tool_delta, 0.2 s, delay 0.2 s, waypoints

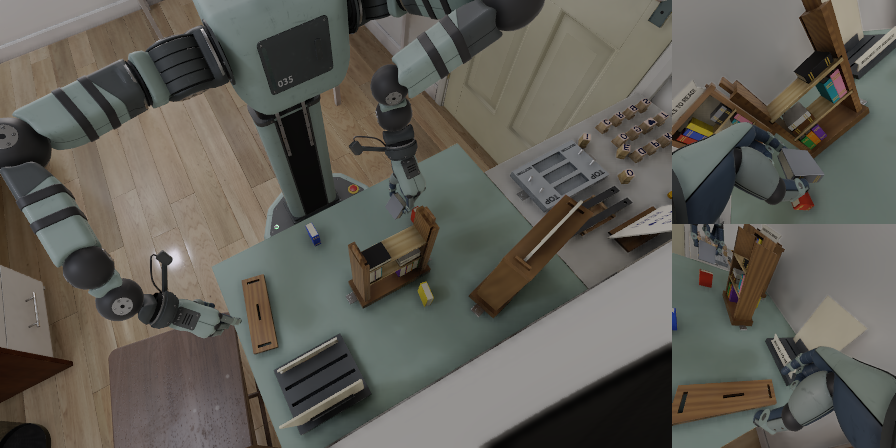R -296 750 192, 15 95 27, 89 -1 -46, 37, tips 13 5 105, 13 73 105, 5 36 62, -9 34 55. L 76 739 430, -15 99 -4, -52 -4 85, 23, tips 13 -14 104, 13 -63 105, 5 -37 53, -8 -35 48. Base. Camera 891, -8 89 46, 100 9 0

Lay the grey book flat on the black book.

R499500500501499501501t500499500i499500500m500500500r500500500 L586470444503539495485t501486498i502513497m500499499r500500500 B500500500
